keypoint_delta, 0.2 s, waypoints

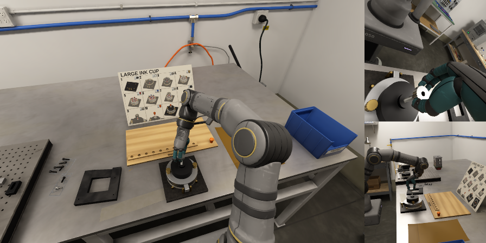R -2 518 406, 0 100 0, -45 0 -89, 22, tips 13 23 104, 20 57 105, 5 58 105. Base. Camera 660, 0 65 76, 100 0 0

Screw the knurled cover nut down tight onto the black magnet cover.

R502504501493501486506501513t502521492i499489497m499488496 B500500500
